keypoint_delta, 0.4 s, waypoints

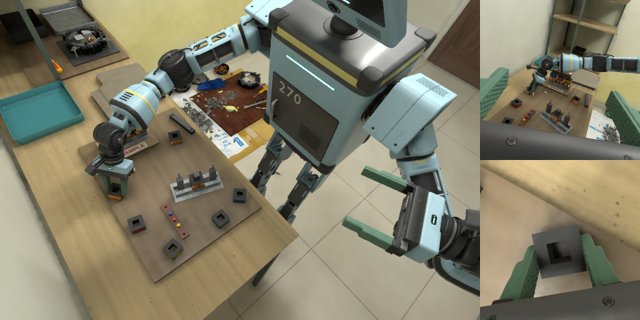R -337 853 461, -6 93 -36, -98 1 19, 46. L 252 404 228, -86 7 51, 51 1 86, 110. Base. Camera 1709, 8 81 58, 100 -10 0

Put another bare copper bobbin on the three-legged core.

R608410500441501496483500537 L500500500 B500500500
